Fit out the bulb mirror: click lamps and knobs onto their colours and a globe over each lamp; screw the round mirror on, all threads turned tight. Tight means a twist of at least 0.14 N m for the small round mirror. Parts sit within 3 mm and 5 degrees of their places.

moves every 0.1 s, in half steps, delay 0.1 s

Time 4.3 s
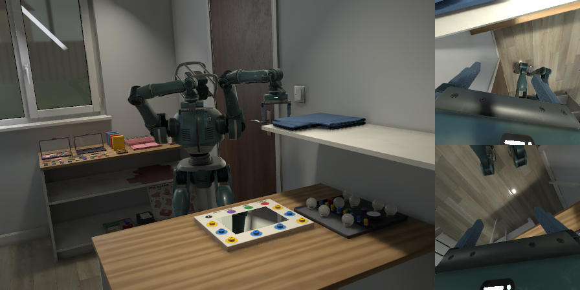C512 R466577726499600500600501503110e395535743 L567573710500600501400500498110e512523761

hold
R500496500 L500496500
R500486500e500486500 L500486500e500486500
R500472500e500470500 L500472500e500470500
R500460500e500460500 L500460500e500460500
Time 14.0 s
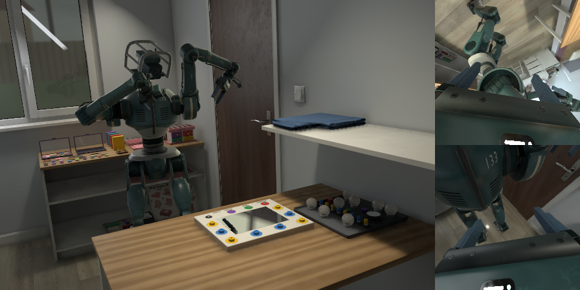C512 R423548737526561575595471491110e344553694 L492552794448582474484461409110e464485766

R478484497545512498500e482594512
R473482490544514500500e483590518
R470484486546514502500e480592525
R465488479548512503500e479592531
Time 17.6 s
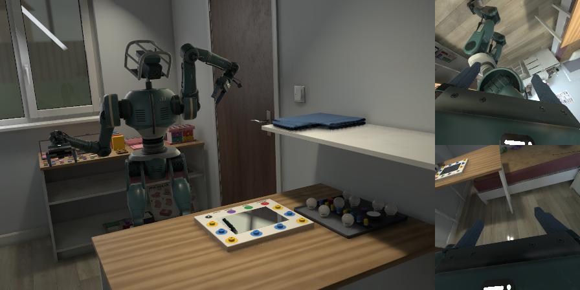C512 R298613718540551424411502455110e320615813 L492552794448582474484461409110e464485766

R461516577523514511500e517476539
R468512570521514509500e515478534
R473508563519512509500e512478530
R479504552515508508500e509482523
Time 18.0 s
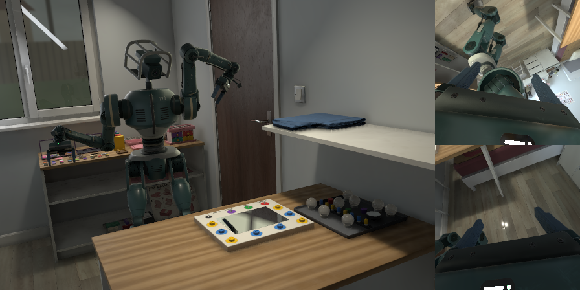C512 R289617736526567431406502466110e324610822 L492552794448582474484461409110e464485766

R484502542513508506500e508484517
R487500535512506504500e506488513
R491500523508504503500e503490508
R494502513
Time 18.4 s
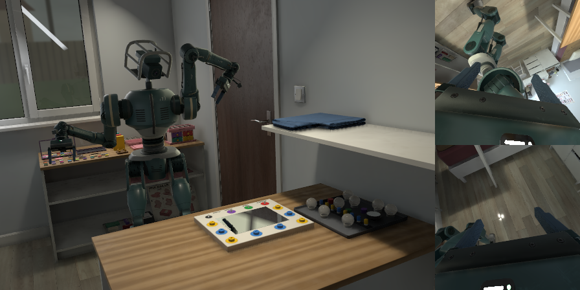C512 R285617746518575437404500472110e326606826 L493552794448582474484461409110e464485766

hold
hold
hold
B501500501
B503500506
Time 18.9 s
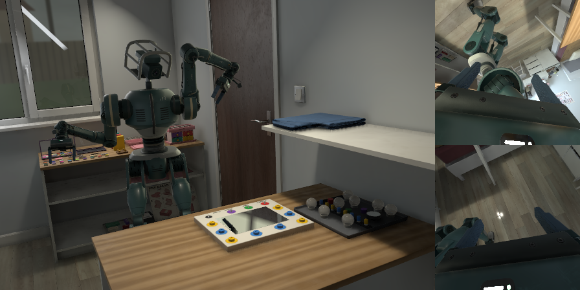C512 R284617747517576438404500473110e326605827 L492552794448582474484461409110e464485766

B507501513
L500500498 B511501520
B514501526
B518501533
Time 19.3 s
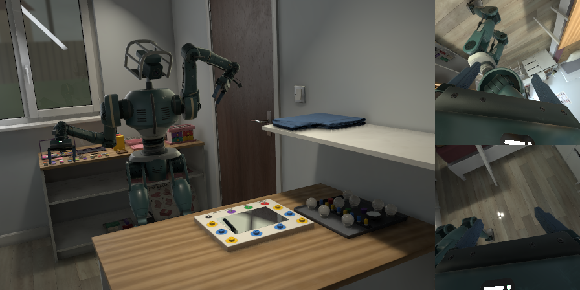C512 R287617741520576438405500470110e326605821 L494552795449582472487461409110e466485765

B521502539
B525503546
B528503552
B531503557
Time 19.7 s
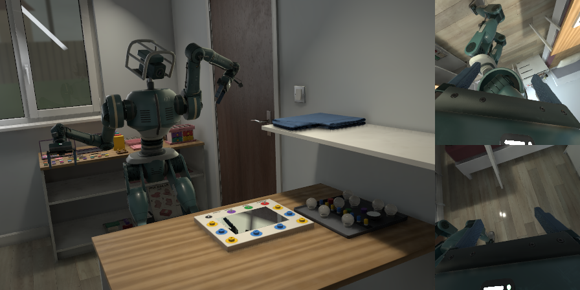C512 R298617719527576441409500458110e327605804 L496552797453582466498461408110e473485765

B533504561
B536504566
B537504570
B539505573
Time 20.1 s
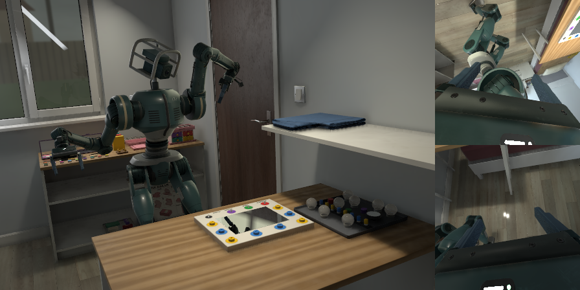C512 R320617687537576447419500442110e333605776 L500552802460581458516461409110e483485765

B540505575
B542505578
B544506581
B544506581
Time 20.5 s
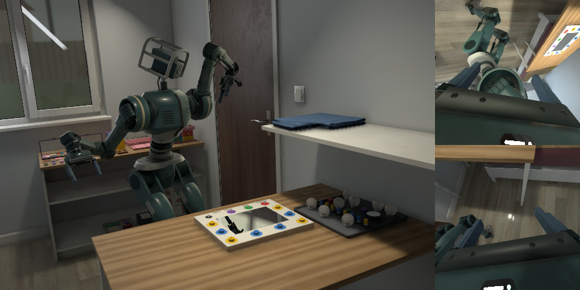C512 R355617655549576458434500425110e347605744 L504552808471581450536460416110e496485769

B544506581
B544506582
B544506582
B543506581
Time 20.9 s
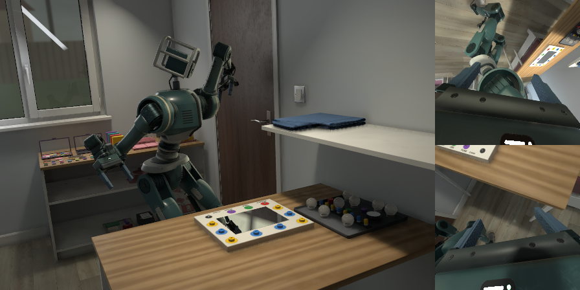C512 R401618630558576471455500411110e371605715 L506552816485581444556460427110e508485776

B541505578
B541505576
B540505573
B537504569
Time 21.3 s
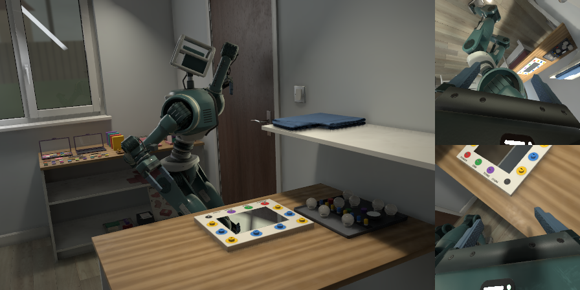C512 R450617618563576486479500402110e399605693 L506552824499581442572460443110e518485785

B534504565
B533504561
B530503556
B527503551
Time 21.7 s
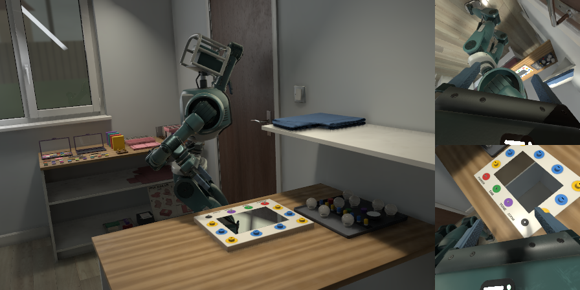C512 R492617618564576499499500400110e427605680 L505552831511581443582460459110e525485795

B524502545
B521502539
B518501532
B514501526
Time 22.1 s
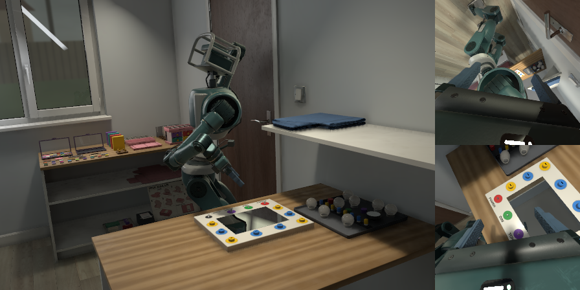C512 R521617622564577508513500401110e448605675 L503552835519581445587461472110e528485803

B510501519
B507501512
B503500505
hold
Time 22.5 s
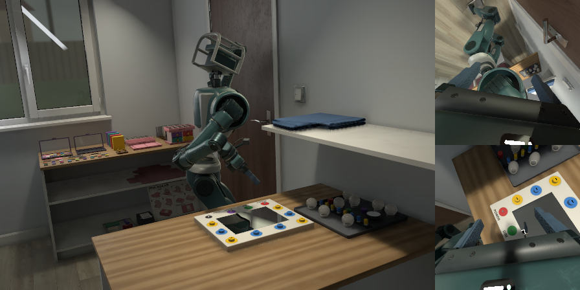C512 R533617626563577512520500402110e457605673 L502552837522581446589461477110e529485806

hold
hold
hold
hold
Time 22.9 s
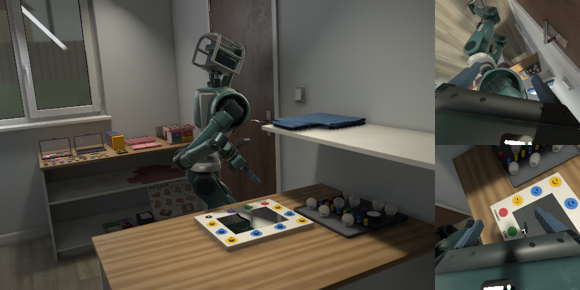C512 R533617625563576513520500402110e457605673 L502552837522582447589461477110e529485806

hold
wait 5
R520506499500496502494
R545514496499490504479
R574524492499484506500
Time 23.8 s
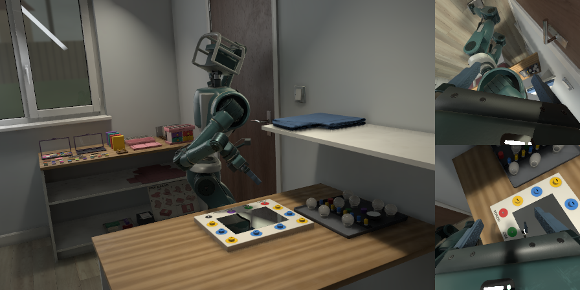C512 R535618625563577513521500402108e458606672 L502552837522581447589461477110e529485806

R596532491497478506474
R606534491497476508500
R611534489497476508477
R613536490497476508500e588502418
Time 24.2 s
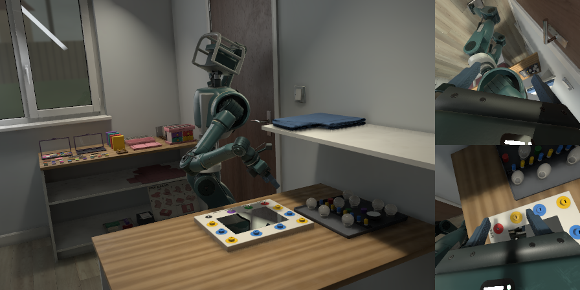C512 R554624624556580522536500407073e469607655 L502552837522581446589461477110e529485806

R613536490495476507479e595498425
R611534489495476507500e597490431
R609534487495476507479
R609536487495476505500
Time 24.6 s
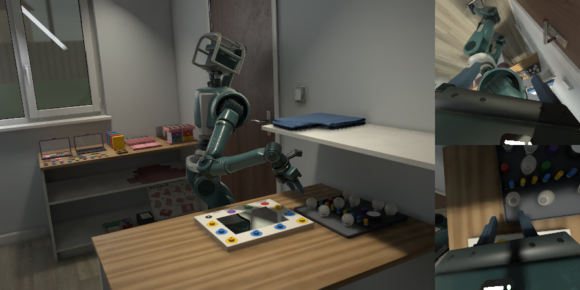C512 R579632621546584529552501415043e489606638 L502552837522581446589461477110e529485806

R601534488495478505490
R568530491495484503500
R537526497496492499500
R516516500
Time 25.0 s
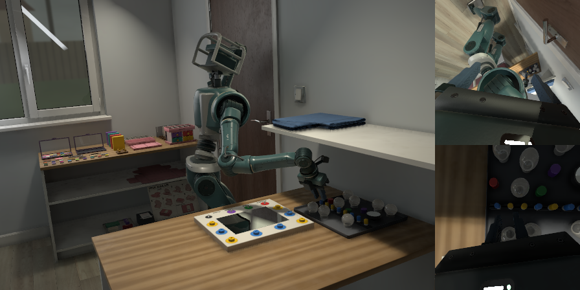C512 R600640619537587533566501425024e510601628 L502552837522581447589461477110e529485806

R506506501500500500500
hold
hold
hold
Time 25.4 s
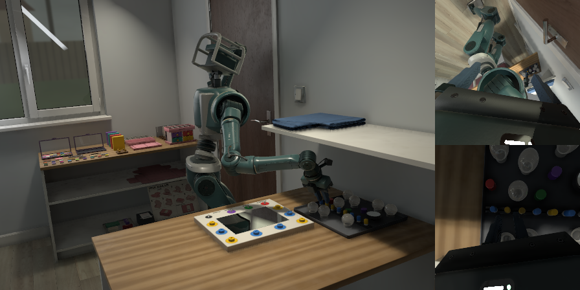C512 R602642619537587533567500425024e512601628 L502552837522582447589461477110e529485806

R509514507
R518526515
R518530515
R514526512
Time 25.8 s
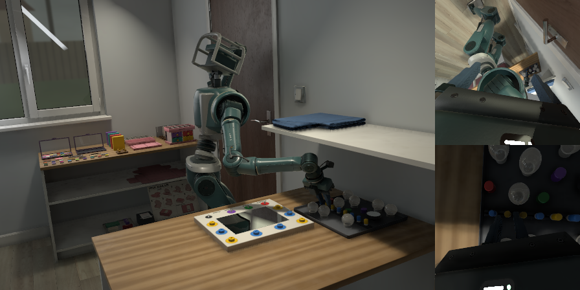C512 R605645621537587533567500425024e513601628 L502552837522582447589461477110e529485806

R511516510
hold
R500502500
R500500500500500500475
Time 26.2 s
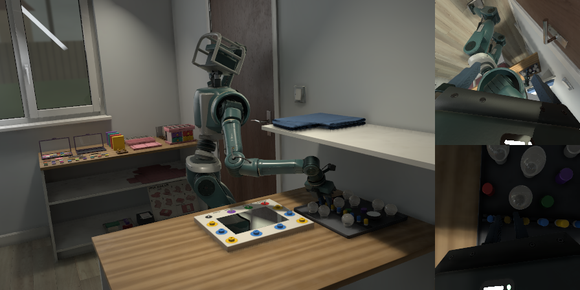C512 R607648623537587533566500425024e515603629 L502552837522582447589461477110e529485806

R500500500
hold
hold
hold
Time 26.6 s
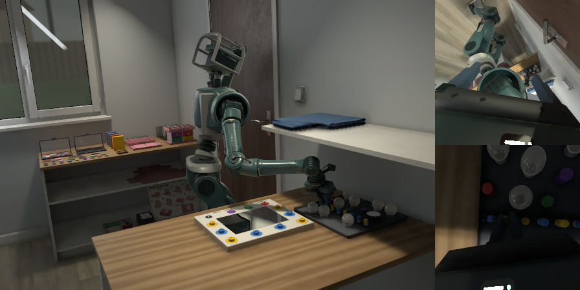C512 R606649623537587533566500425013e515603629 L502552837522582447589461477110e529485806

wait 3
R500490500e499504504
R498476498
R487456490500506500500
R471444478500514500500
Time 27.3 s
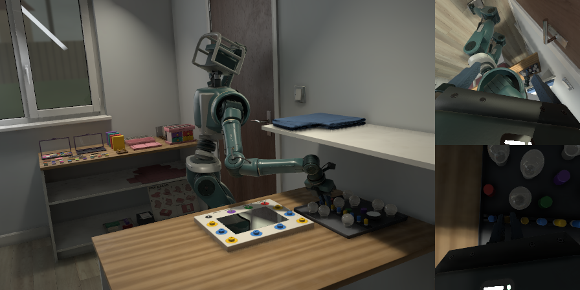C512 R606646623537587533566500425012e515603629 L502552837522582447589461477110e529485806

R441460459500526500500
R415482444500536500500
R399494443500542500500e410522536
R394496451500544500500e413524546
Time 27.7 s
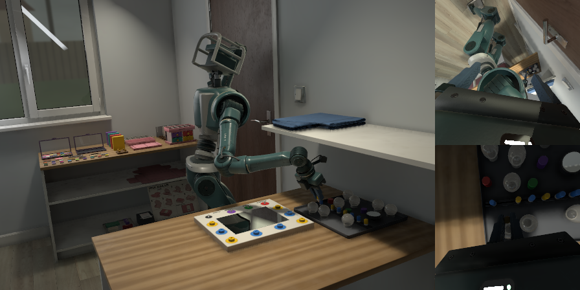C512 R594637614543587525551500414012e502602630 L502552837522582447589461477110e529485806

R388498460500544500500e412520552
R385502470502544500500
R384498476500544500500
R382498479500542502500
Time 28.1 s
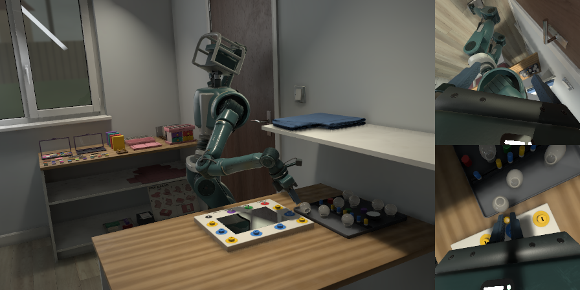C512 R570636605550586510520500402012e483607641 L502552837522582447589461477110e529485806

R381498483500542500500e431504573
R383496484500542500500e441504576
R383496482500542500500e449498574
R381498481500542500500e454494570
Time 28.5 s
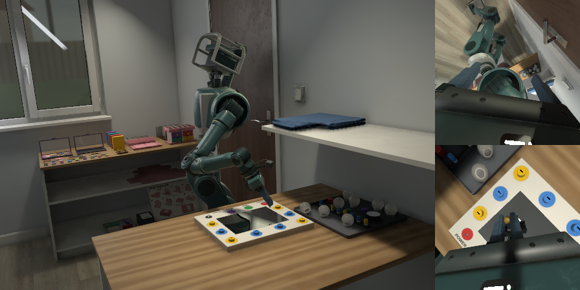C512 R543636600550586493487500401012e467607658 L502552837522582447589461477110e529485806

R379498483500542500500e460494569
R383496484500542500500e467492562
R381496483500542500500e472488557
R379498483500542502500e479488552
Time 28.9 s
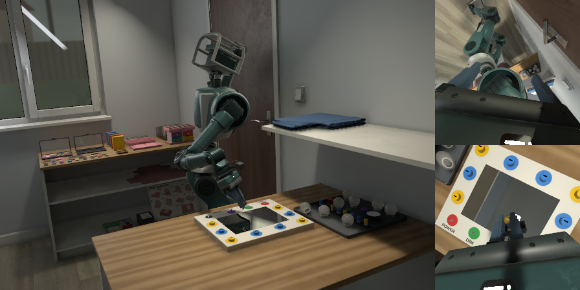C512 R517635596545586477455500411012e458606673 L502552837522582447589461477110e529485806

R385498484500542502500e484490542
R391498485500538500500e485490534
R423508489500528500500
R460516494500516500500
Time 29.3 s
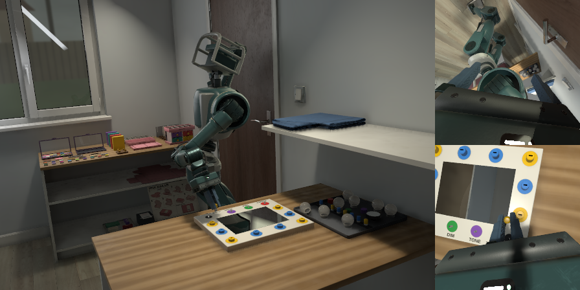C512 R491634593536586465430500429012e453603683 L502552837522581447589461477110e529485806

R484512496
hold
hold
hold
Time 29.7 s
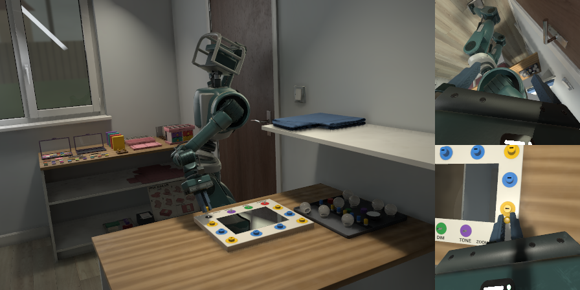C512 R485636592533586462425500434012e453604685 L502552837522582447589461477110e529485806

hold
R512504488
R521510477
R522518475
R517524478
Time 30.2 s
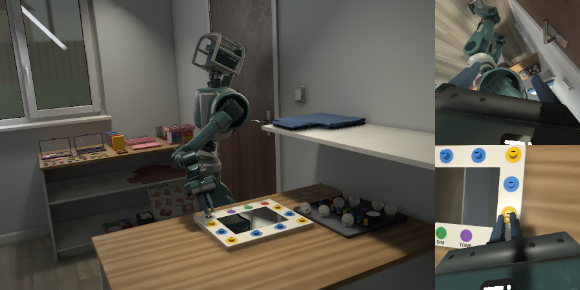C512 R488638589533587463425500434012e454604682 L502552837522582447589461477110e529485806

R512522490
R503518496
R500514500
R500512500
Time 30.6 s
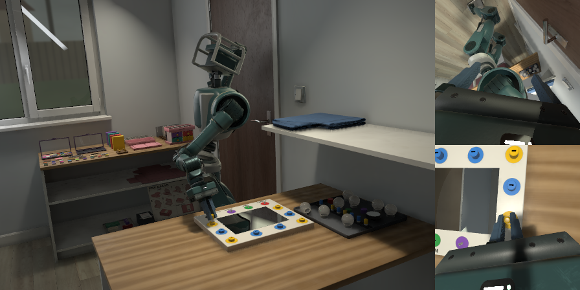C512 R490642586534586462425500434012e456606679 L502552837522581446589461477110e529485806

R500512500
hold
hold
hold
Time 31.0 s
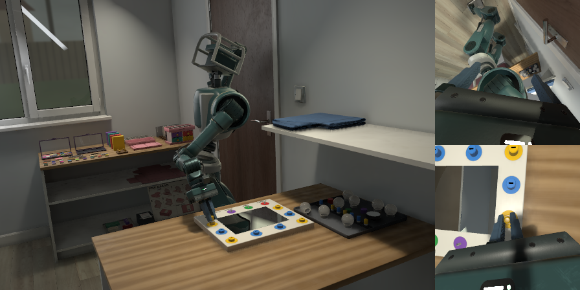C512 R490644587533586463425500434012e456606680 L502552837522581447589461477110e529485806

R500514502502502502500
R499526504503502505500
R497534506
R497540508508500503500e512512502
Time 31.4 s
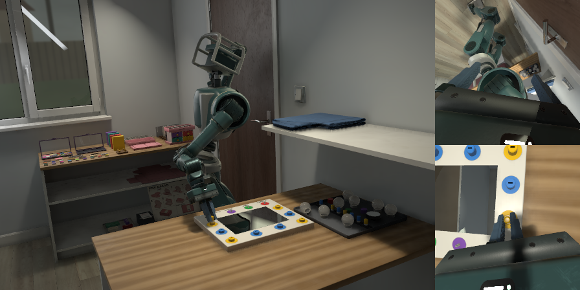C512 R490644587532587462424499435012e456606680 L502552837522581446589461477110e529485806

R497544508
hold
hold
hold
R499528506508500503500
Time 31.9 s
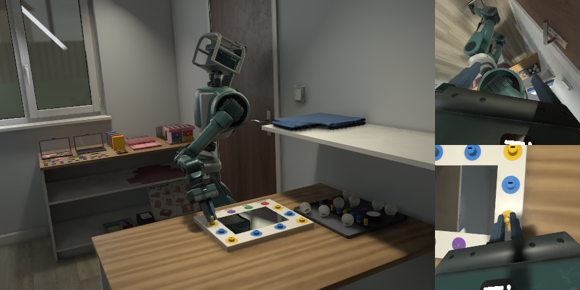C512 R490644587532586461425499434012e457607680 L502553837522581446589461477110e529485806

R502514502504500501500
R502506502
R502500500502500498500
R502498500
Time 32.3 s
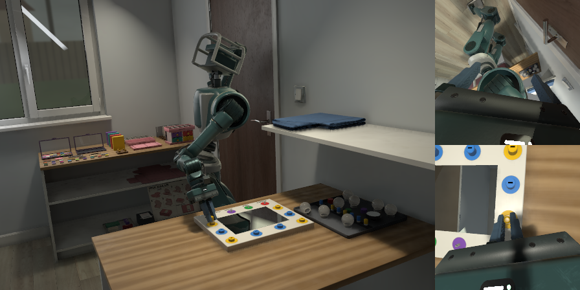C512 R490644587532587462424499434012e457607680 L502552837522582447589461477110e529485806

R502496500
hold
hold
R500500500500500500500
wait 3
R500500500500500500511
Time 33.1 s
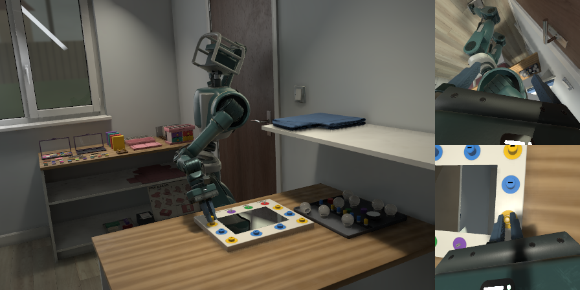C512 R490644587532587463424500435012e457607679 L502552837522582447589461477110e529485806

hold
hold
R500500500
R502490500
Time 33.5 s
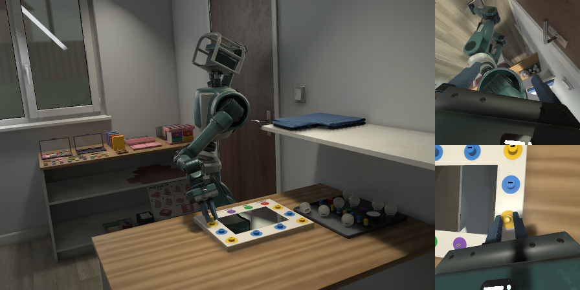C512 R490644587532587463424500434023e457607679 L502552837522582447589461477110e529485806

R504470501498498500500
R520454501498492498500
R558452506498482498500
R594462509498470498500e509502467
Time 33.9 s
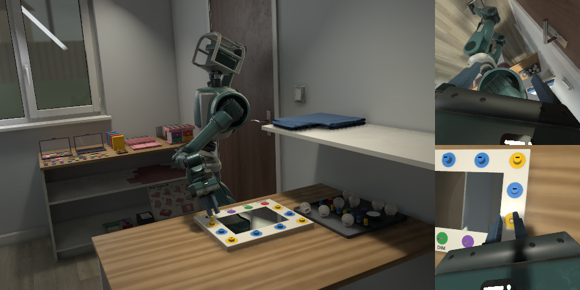C512 R493637587535586463427500431023e455605678 L502552837522581447589461477110e529485806

R615482512497464495500
R621496515497462495500
R623500515499460496500
R623500515499460496500e538514447
